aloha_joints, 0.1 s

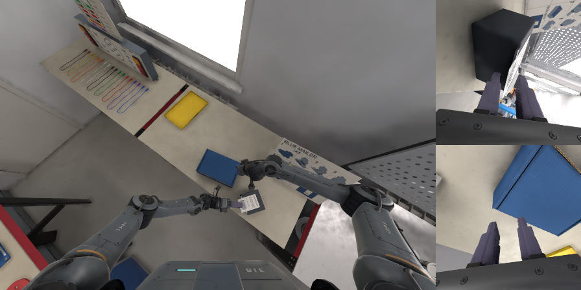R joints 37 42 -79 103 -42 -48 101, 403 -136 183, 31 13 -94, -33 94 2, 30. L joints 28 10 -119 54 19 32 -46, 194 -126 79, -10 -95 -29, 9 -30 95, 26. Torso joints 748. Base. Head 0 69. Camera 216 0 1005, 36 0 -93, 0 -100 0
[0.482, 0.172, -2.076, 0.940, 0.334, 0.560, -0.807, 0.28, 0.644, 0.728, -1.374, 1.796, -0.738, -0.841, 1.758, 0.32, 0.748, 0.000, 0.000, 0.000, 0.000, 1.200]

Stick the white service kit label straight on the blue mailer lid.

[0.481, 0.172, -2.076, 0.940, 0.334, 0.560, -0.808, 0.00, 0.644, 0.729, -1.374, 1.796, -0.738, -0.841, 1.758, 0.32, 0.748, 0.000, 0.000, 0.000, -0.001, 1.200]
